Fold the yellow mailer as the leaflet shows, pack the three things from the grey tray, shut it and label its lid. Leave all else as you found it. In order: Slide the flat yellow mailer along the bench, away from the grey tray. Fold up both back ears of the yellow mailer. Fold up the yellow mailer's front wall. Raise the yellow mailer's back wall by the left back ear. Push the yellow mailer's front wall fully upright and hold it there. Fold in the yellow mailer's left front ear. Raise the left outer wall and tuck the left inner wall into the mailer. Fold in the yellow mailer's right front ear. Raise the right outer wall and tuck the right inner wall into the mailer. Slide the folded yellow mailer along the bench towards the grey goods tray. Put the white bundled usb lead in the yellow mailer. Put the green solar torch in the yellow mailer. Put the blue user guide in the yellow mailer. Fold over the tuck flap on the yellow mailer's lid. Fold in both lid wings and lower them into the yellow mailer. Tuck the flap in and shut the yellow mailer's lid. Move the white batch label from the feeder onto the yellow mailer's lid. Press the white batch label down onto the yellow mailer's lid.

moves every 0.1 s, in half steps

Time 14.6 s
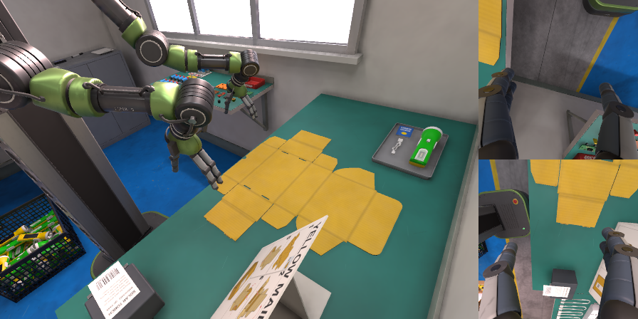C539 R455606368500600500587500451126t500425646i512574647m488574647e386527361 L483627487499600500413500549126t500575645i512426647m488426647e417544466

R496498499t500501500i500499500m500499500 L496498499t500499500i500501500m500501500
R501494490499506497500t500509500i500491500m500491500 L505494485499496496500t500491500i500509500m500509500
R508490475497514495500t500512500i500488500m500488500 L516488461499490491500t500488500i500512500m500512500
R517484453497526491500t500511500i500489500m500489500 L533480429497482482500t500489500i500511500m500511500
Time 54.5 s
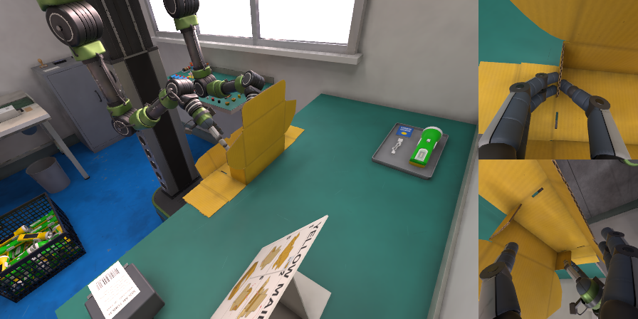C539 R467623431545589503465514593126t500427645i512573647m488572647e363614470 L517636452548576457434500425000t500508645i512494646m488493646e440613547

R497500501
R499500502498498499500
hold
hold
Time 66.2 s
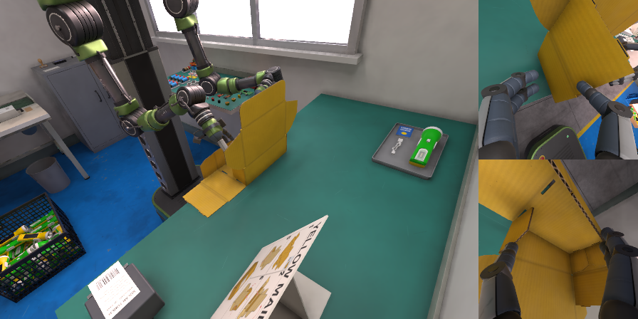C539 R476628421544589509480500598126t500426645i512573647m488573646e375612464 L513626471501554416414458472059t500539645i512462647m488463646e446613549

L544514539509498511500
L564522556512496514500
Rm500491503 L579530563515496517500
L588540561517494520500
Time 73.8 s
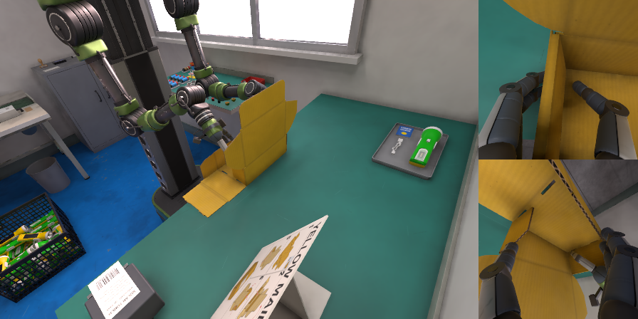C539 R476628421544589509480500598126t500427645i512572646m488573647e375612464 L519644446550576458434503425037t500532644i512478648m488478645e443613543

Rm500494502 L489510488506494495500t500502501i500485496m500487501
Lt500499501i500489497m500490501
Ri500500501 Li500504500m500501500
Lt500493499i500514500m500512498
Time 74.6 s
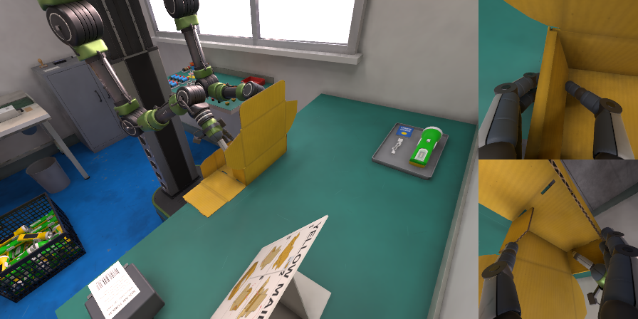C539 R476628421544589509480500598126t500426646i512573647m488573647e375612464 L519645446552576461435505424023t500518642i512479645m488479645e443613542

Lt500509503i500504499m500501500
L495500494499502502500t500503501i500511497m500509497
Rm500494501 L500498500497504503500t500491497i500517494m500516495
L506498502494506505500t500485494i500518493m500517494
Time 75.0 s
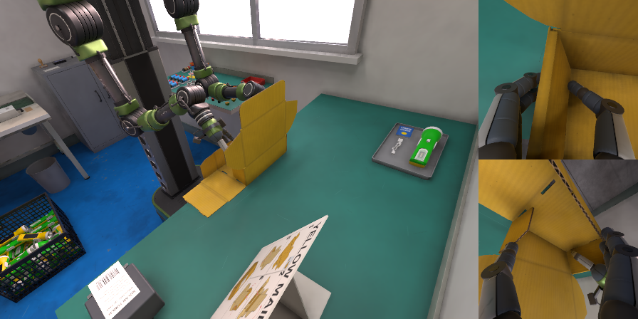C539 R476628421544589509480500598126t500426646i512573647m488573647e375612464 L519644446551576461435505424027t500523643i512479646m488479645e443613542

L506498502491508508500t500482494i500522492m500521493
L506496502491512510500i500522492m500520493
L506494502491512510500i500521493
L506496502489514509500m500518494
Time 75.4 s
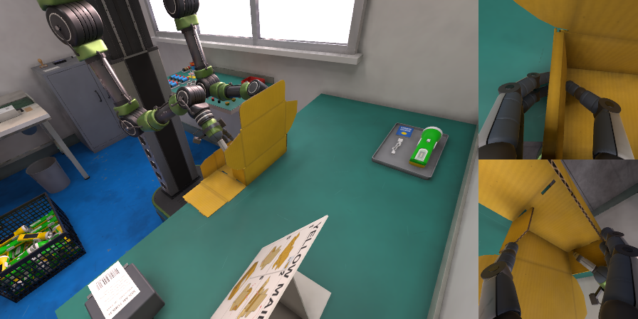C539 R476628421544589508480500598126t500426645i512573647m488573646e375612464 L520644447545577455431498428016t500518642i512485645m488485644e444612542

Rm500493503 L508496502487514508500
L506496502487512507500i500518493m500516494
L506496502490510505500t500486494i500516493m500514494
Lt500483493i500517493m500515494
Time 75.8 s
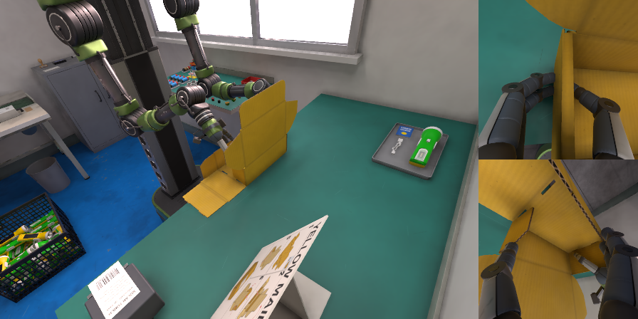C539 R476628421544589509480500598126t500426646i512573647m488573646e375612464 L521644447539577449427492432011t500517642i512489644m488489643e446612542

L501496498499500497500
L497496497504494493500
L495498496509490490500t500488495i500516494m500514495
L495498496512488487500
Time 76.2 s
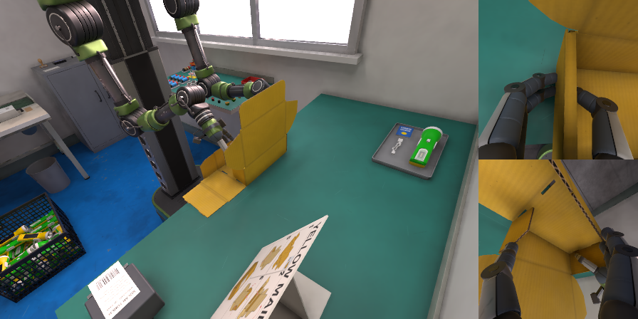C539 R476628421544589509480500598126t500426645i512573647m488572646e375612464 L521644448543577452429496430004t500513641i512492644m488492644e445612543

L495500496513490485500t500487495
L495500496513494485500t500485494i500516493m500514494
hold
Lt500484493
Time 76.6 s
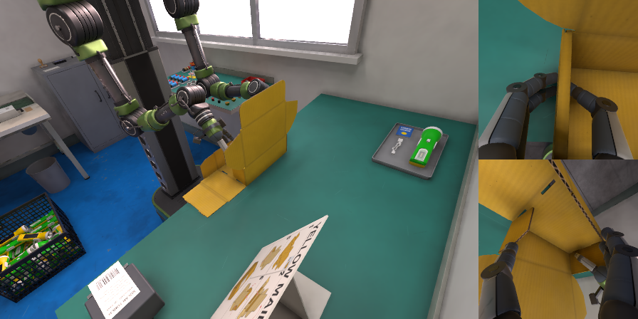C539 R476628421544589509480500598126t500426645i512573647m488572647e375612464 L521644448548577458431504428004t500514642i512493645m488493644e444612542

hold
Li500517492
Rm500494503
Lt500486495i500516493m500512495
L497502497498498493500t500489497i500513494m500509496
L495502496497498491500t500492498i500511495m500507497
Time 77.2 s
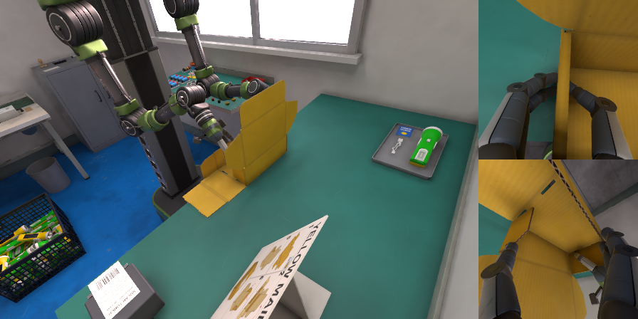C539 R476628421544589509480500598126t500426645i512573647m488572647e375612464 L521644448549577458431504428004t500514643i512493645m488493645e444612542

L497506497t500493498i500510495m500506497
Rm500494502 L497512497496498492500t500494498i500509496m500505498
L497520497t500495498
L497528497t500496499i500508496m500504498
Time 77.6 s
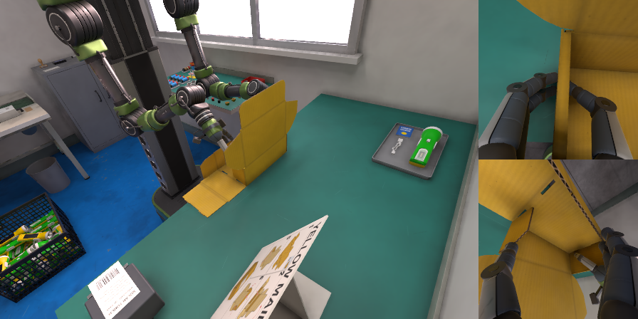C539 R476628421544589509480500598126t500426645i512573647m488572647e375612464 L521644448549576458431504428005t500515644i512492645m488493645e444612543

Rm500494501 L497536497t500495498i500506498m500503499
L497540497
Rm500495501 L497544497i500505498
L497548497m500503499
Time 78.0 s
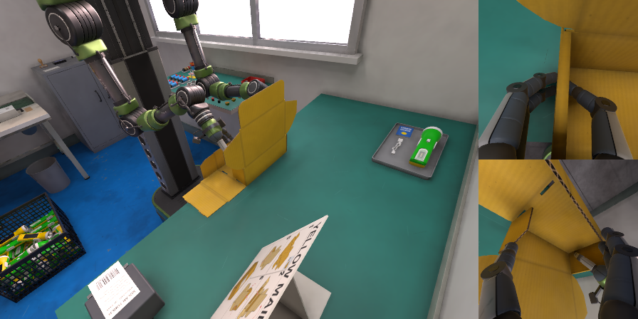C539 R476628421544589509480500598126t500426645i512573647m488571647e375612464 L521645448549577458431504428005t500514643i512492645m488492645e444612542

hold
Lt500496499
Rm500496502
Rt500504502m500497502
Rm500497501 Lt500495499i500507498
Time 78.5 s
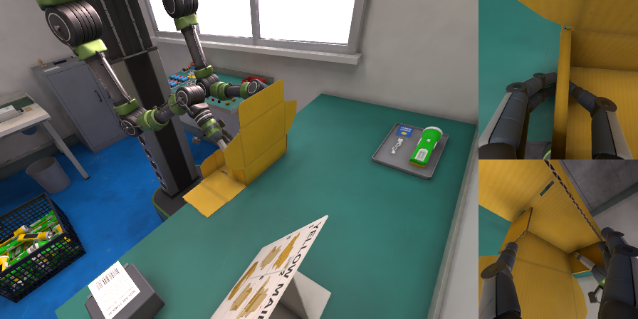C539 R476628421544589509480500598126t500426646i512573647m488571647e375612464 L521645448548578460431505427005t500514643i512492645m488492645e445612542

hold
hold
Rm500498501 L499526496497498489500t500497499i500505498m500503499
Rm500498501 L497510495502498486500t500498500i500504499m500502500
L498502493510500482500t500499500m500501500
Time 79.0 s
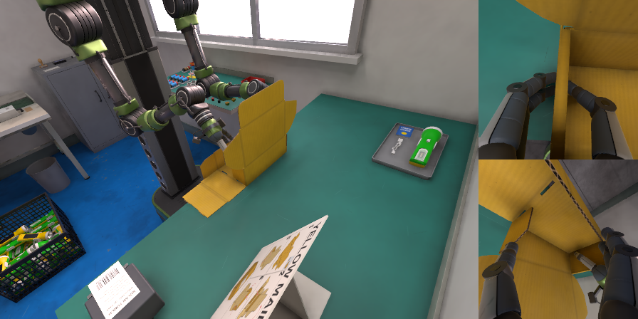C539 R476628421544589509481500598126t500427646i512573647m488572647e375612464 L521645448549578461431507428006t500515644i512492646m488492646e445612541

Rt500504501m500498501 L497498491514500475500t500499500i500503499
L495502490519498472500t500499500m500500499
L495508490519498472500t500500499i500503499
L494518492514498477500t500501500m500500499
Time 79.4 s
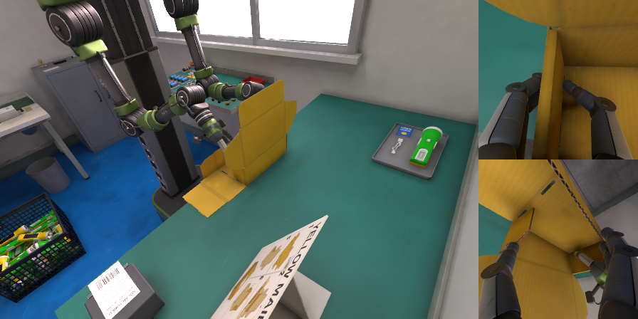C539 R476628421544589509481500598126t500428646i512573647m488573647e375612464 L521645447558575470433523429008t500515644i512489647m488491645e444612541

R499518502 L495524494509500486500m500500501
R499504502t500502501 L497524497
R497486501 L497518497m500501500
R498470499t500502501
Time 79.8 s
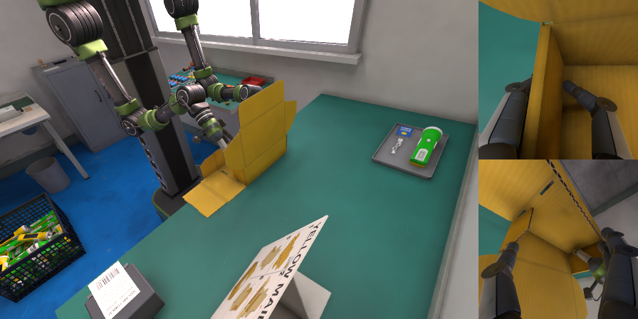C539 R476627421543590510480499598126t500428646i512573647m488571647e376612464 L521646447561574471434527430009t500515644i512488647m488491646e443612541

R500458500m500499500
R500464500t500499499m500501499
Rt500498499m500502499
Rt500497499 Li500506498
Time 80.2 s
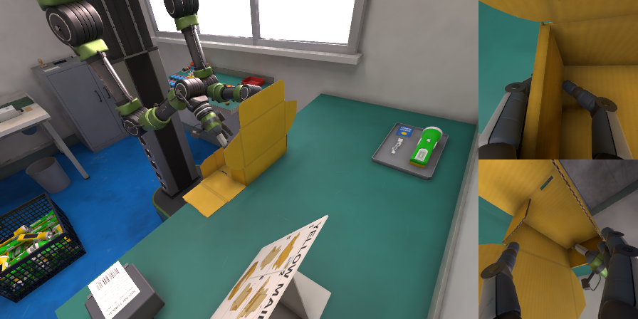C539 R476622421542590511480498598126t500428646i512573647m488571647e378611463 L521647447561574470434526430008t500515643i512488647m488490646e443612541

hold
Rt500499500m500501500
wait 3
R501502498
hold
hold
R499502497
hold
hold
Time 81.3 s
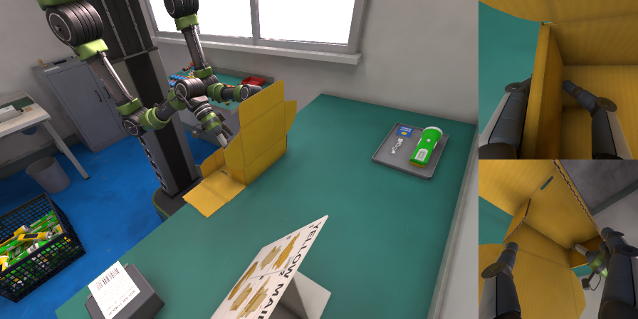C539 R476622421542590511480498598126t500426646i512573647m488572647e379611463 L521647447561574470434526430008t500515643i512488647m488490646e443612541

R490494497508522500500t500508500i500492500m500492500 Lt500496499i500510496m500505498
R482488497517546499500t500512500i500489500m500488500 Lt500488495i500516493m500511495
R472478495528576496500t500511500i500489500m500489500 Lt500481491i500522490m500517492
R462474494534594492500t500510499i500490499m500490499 Li500522490
